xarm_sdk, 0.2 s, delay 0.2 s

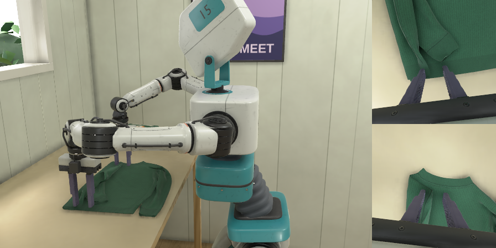R 510 -224 825, 1 -1 -100, -100 0 -1, 44. L 506 162 824, 1 1 -100, -100 0 -1, 44. Base. Camera -57 1191 1379, 19 -95 -25, -98 -19 -2
right.set_servo_cartesian([510.4, -224.0, 825.4, -179.3, -0.4, -90.0])
right.set_gripper_position(294)
left.set_servo_cartesian([506.5, 161.6, 824.2, -179.5, 0.3, -90.1])
left.set_gripper_position(292)
base.move(0.0, 0.0, 0.0)

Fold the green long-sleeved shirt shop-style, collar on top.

right.set_servo_cartesian([496.3, -223.9, 836.2, -179.7, -0.6, -90.0])
right.set_gripper_position(244)
left.set_servo_cartesian([492.3, 161.6, 835.3, -179.9, 0.1, -90.1])
left.set_gripper_position(238)
